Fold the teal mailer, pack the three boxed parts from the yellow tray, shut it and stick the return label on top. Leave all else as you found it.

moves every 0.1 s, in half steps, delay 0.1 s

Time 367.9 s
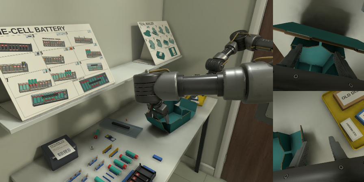C524 R600636520462584539572500570050e664538525 L543642462532590529430502572076e515560384

hold
hold
R472498480487522512506
R451496456472544526500e468514488
R448512448465552530500
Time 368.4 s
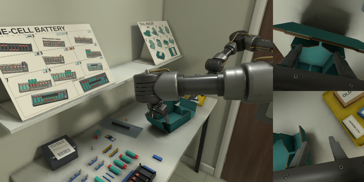C524 R598636517461584538578508563055e663539525 L543642462532590529430502572076e515560384

R455532449465550530500
R465550455469540526500
R468554461473530521497
R474538472484516512500
R478514480495502503490
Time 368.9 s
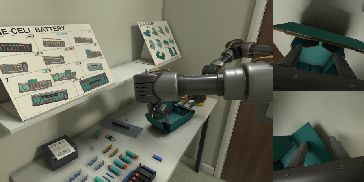C524 R589644506454583532588539526055e659551522 L543642462532590529430502572076e515560384

R476500484505490494500
R475494483511482488500
R479496487508484488500
hold
hold
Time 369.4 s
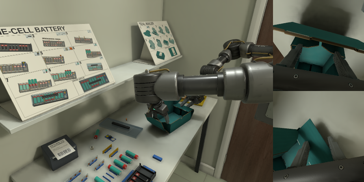C524 R584642502455583532588535533046e653551519 L543642462532590529430502572076e515560384

hold
hold
R480496495505490494494e478484486
R465488488511484491490
R457490483515480489500
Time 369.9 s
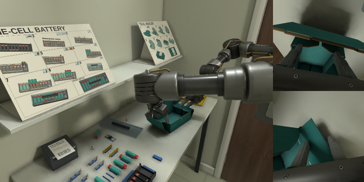C524 R583641502455583532587532538039e652550518 L543642462532590529430502572076e515560384

R462500482513482488500
R471514487512482489500
R480524493512482489496
R487534496513480488500
R491534498515478486500
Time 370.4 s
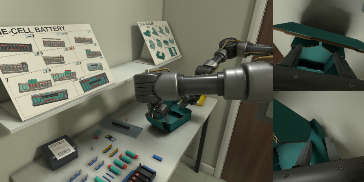C524 R577643498458584535582519554032e642548511 L543642462532590529430502572076e515560384

R496526502511484488497
hold
hold
R494508500500500500500
hold
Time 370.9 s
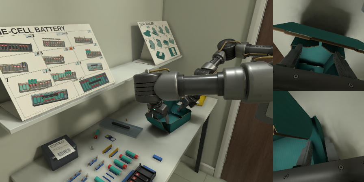C524 R577646498460584537578510562030e639549508 L543642462532590529430502572076e515560384

hold
R488518511507488493503
R481530518513478485490
R480534525511482488494
R486530525505492494473
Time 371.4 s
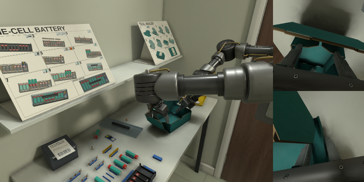C524 R575649500461584538572502569033e637550506 L543642462532590529430502572076e515560384

R497522524503500500500
R504518520
R504514517e515516513
R498514511501500499500e512522508
R498518511508500494500
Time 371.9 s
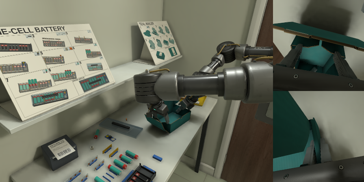C524 R575652503461583539572501570010e638553507 L543642462532590529430502571076e515560384

R498524511513500488503
R499534510514500491500
R499544510512502495500
R498540509
R496542507507500504500
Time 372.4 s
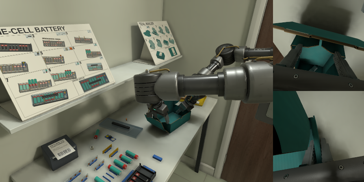C524 R576653503465583544571492570013e636556504 L543642462532590529430502571076e515560385

hold
hold
R495538509
hold
hold
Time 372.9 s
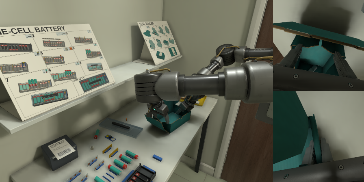C524 R576654503467584543571493570013e636556504 L543642462531590529430502571076e515560385

R493516510505500510500
R495498512498502511493
R492492512499502513500 L502538491494502500500
R489494512502500513500
R494504513510500504505 L505538491492502500500
